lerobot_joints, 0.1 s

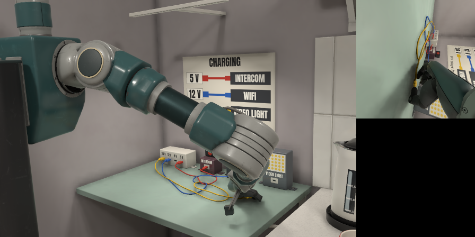R joints -14 64 -18 95 16 -4 -20, 497 -407 2, 66 -42 -63, 54 84 1, 14, tips 17 26 106, 17 68 108, 7 44 74, -10 41 66, -21 39 60. Torso joints 853. Base. Camera -595 -589 455, 92 36 -17, 35 -93 -5
{"j1.pos": -13.6, "j2.pos": 64.1, "j3.pos": -17.9, "j4.pos": 95.5, "j5.pos": 15.9, "j6.pos": -3.7, "j7.pos": -20.1, "grip.pos": 15, "thumb_x.pos": 16.5, "thumb_y.pos": 26.2, "thumb_z.pos": 106.0, "index_x.pos": 17.4, "index_y.pos": 67.6, "index_z.pos": 107.7, "middle_x.pos": 6.6, "middle_y.pos": 43.6, "middle_z.pos": 74.1, "ring_x.pos": -9.8, "ring_y.pos": 40.7, "ring_z.pos": 66.0, "little_x.pos": -21.4, "little_y.pos": 39.4, "little_z.pos": 59.7, "t1.pos": 853.1, "forward.pos": 0.0, "left.pos": 0.0, "turn_left.pos": 0.0}

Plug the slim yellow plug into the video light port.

{"j1.pos": -13.5, "j2.pos": 64.0, "j3.pos": -18.1, "j4.pos": 95.2, "j5.pos": 16.0, "j6.pos": -3.5, "j7.pos": -20.1, "grip.pos": 9, "thumb_x.pos": 17.5, "thumb_y.pos": 31.2, "thumb_z.pos": 106.0, "index_x.pos": 17.4, "index_y.pos": 62.6, "index_z.pos": 107.7, "middle_x.pos": 6.6, "middle_y.pos": 43.6, "middle_z.pos": 74.2, "ring_x.pos": -9.8, "ring_y.pos": 40.7, "ring_z.pos": 66.1, "little_x.pos": -20.9, "little_y.pos": 39.5, "little_z.pos": 59.0, "t1.pos": 852.9, "forward.pos": 0.0, "left.pos": -0.1, "turn_left.pos": 0.0}
